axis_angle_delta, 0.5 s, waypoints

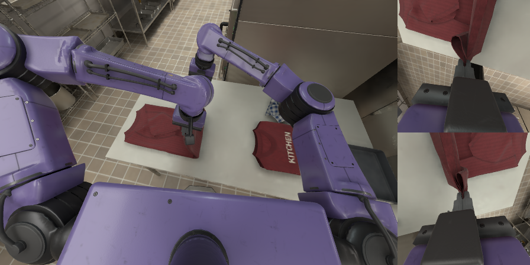R 575 52 235, 1 18 -98, 9 98 18, 4. L 346 74 235, 2 18 -98, -10 -98 -19, 4. Base. Head 5 62. Camera 114 6 674, 47 4 -88, 9 -100 0

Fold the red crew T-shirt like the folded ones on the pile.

right position: 0.3 -5.2 0.0; rotation: -0.08 0.00 -1.00 4.8; gripper: 0.2
left position: 0.5 -3.1 0.0; rotation: 0.02 0.02 -1.00 5.0; gripper: 0.1
base: 0.0 0.0 4.6
